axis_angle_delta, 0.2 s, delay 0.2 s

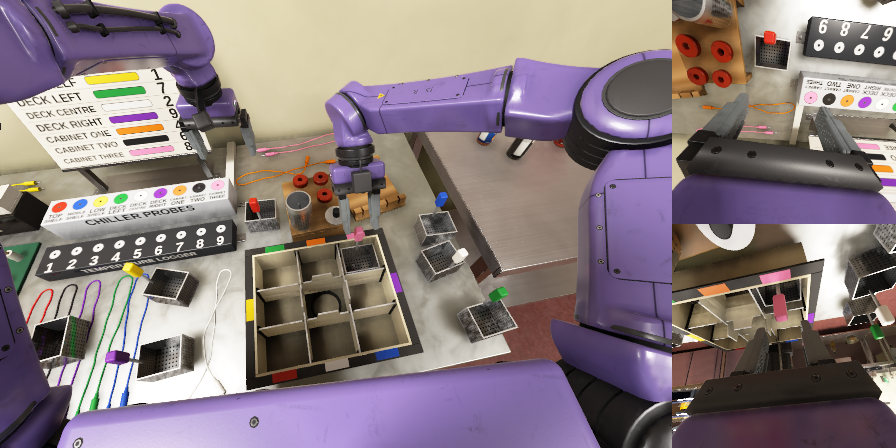R 406 -85 164, -56 -5 -83, 9 -100 0, 46. L 591 180 217, 0 0 -100, 0 100 0, 94. Base. Head -6 57. Camera 120 -7 621, 54 -5 -84, -10 -100 0

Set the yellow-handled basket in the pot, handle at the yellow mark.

right position: 0.0 0.0 2.1; rotation: -0.80 0.48 0.36 0.2
left position: 0.0 0.0 0.0
base: 0.0 0.0 0.0
head: 0.0 -0.1
